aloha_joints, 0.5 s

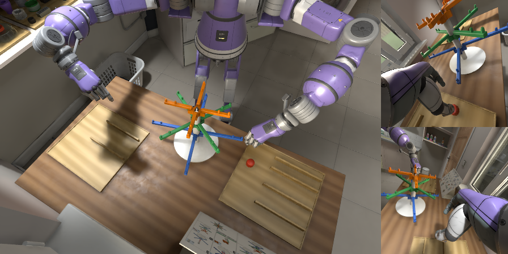R joints 94 74 -61 75 122 -81 -42, 479 -384 316, -11 24 -97, 68 73 10, 29, tips 15 16 125, 15 77 125, 6 43 74, -10 40 66. L joints 114 53 -115 93 119 -37 -45, 507 175 152, 0 -1 -100, -39 92 -1, 32, tips 15 -14 124, 15 -79 126, 6 -43 75, -10 -40 66. Torso joints 480. Base. Camera 930 -16 918, -51 -8 -86, -14 99 -1
[1.990, 0.925, -2.013, 1.630, 2.080, -0.652, -0.786, 0.33, 0.015, -0.014, 0.124, 0.015, -0.079, 0.126, 0.006, -0.043, 0.075, -0.010, -0.040, 0.066, 1.638, 1.288, -1.063, 1.314, 2.126, -1.410, -0.740, 0.30, 0.015, 0.016, 0.125, 0.015, 0.077, 0.125, 0.006, 0.043, 0.074, -0.010, 0.040, 0.066, 0.480, 0.000, 0.000, 0.000]

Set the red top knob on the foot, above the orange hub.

[1.795, 0.802, -1.945, 1.291, 2.199, -0.616, -0.962, 0.34, 0.015, -0.014, 0.124, 0.015, -0.080, 0.126, 0.006, -0.044, 0.075, -0.010, -0.040, 0.066, 1.641, 1.289, -1.062, 1.316, 2.127, -1.413, -0.738, 0.30, 0.015, 0.016, 0.125, 0.015, 0.077, 0.125, 0.006, 0.044, 0.074, -0.010, 0.040, 0.067, 0.479, 0.000, 0.000, 0.000]
